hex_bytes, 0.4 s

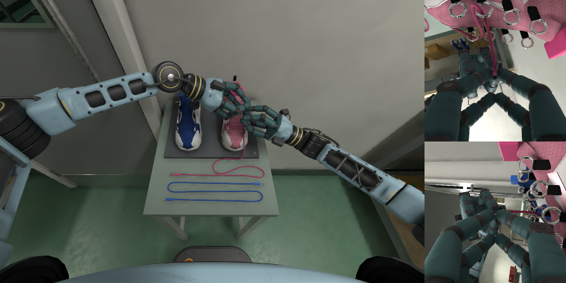R 104 398 364, -91 -26 31, -24 97 10, 0, tips 19 -8 132, 19 9 131, -19 7 131, -19 -7 131. L 84 371 378, 85 51 11, 5 -28 96, 2, tips 19 8 131, 19 -10 131, -19 -5 131, -19 7 130. Base. Head 0 55. Camera 1371, 0 83 56, 100 0 0

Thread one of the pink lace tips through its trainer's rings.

800800800800800800E088007AB7FF80085A7FF8008547FF8007B37FF800800800800800800FFF800800800800800800800800800800800800800800800800800
